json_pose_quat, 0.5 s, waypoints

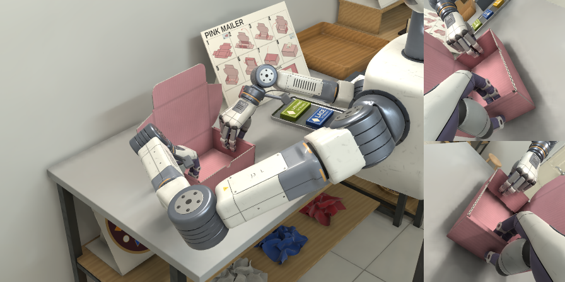R 535 -58 40, 10 14 -99, 9 98 15, 4, tips 17 37 123, 24 56 124, 4 56 124, -10 45 58, -22 42 51. L 536 166 44, 3 -8 -100, 2 100 -8, 20, tips 15 -30 124, 23 -65 125, 6 -66 125, -10 -44 58, -22 -40 55. Base. Camera -240 1121 967, 49 -68 -54, -81 -59 0
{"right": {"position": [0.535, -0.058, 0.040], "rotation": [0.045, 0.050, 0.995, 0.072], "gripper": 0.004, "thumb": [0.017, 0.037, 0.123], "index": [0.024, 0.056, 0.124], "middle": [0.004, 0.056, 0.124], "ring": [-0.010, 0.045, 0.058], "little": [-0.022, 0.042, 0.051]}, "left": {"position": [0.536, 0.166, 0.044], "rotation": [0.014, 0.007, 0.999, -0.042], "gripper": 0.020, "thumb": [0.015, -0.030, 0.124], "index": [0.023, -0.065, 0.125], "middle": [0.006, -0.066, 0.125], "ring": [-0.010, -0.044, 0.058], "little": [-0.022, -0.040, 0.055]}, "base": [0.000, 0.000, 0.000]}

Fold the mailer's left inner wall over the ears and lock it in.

{"right": {"position": [0.537, -0.061, 0.027], "rotation": [0.029, 0.057, 0.995, 0.074], "gripper": 0.000, "thumb": [0.019, 0.066, 0.109], "index": [0.021, 0.046, 0.120], "middle": [0.005, 0.045, 0.118], "ring": [-0.010, 0.044, 0.056], "little": [-0.021, 0.041, 0.051]}, "left": {"position": [0.534, 0.169, 0.015], "rotation": [0.000, 0.000, 0.995, -0.102], "gripper": 0.006, "thumb": [0.018, -0.054, 0.115], "index": [0.022, -0.056, 0.122], "middle": [0.006, -0.056, 0.121], "ring": [-0.011, -0.042, 0.058], "little": [-0.021, -0.040, 0.055]}}
